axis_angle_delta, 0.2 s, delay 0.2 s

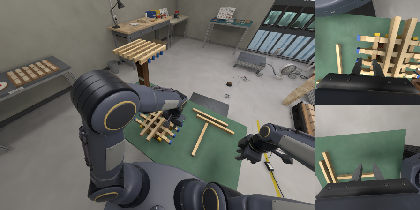R 280 -356 207, 0 1 -100, -91 41 0, 30. L 370 -5 220, 0 1 -100, 40 91 1, 30. Base. Camera 48 14 771, 64 13 -76, 20 -98 0

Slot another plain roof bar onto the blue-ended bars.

right position: 0.0 -0.1 -0.1; rotation: -0.46 0.43 -0.78 0.1
left position: 2.3 -9.3 -3.1; rotation: -0.95 -0.30 -0.09 0.5
base: 0.0 0.0 0.0
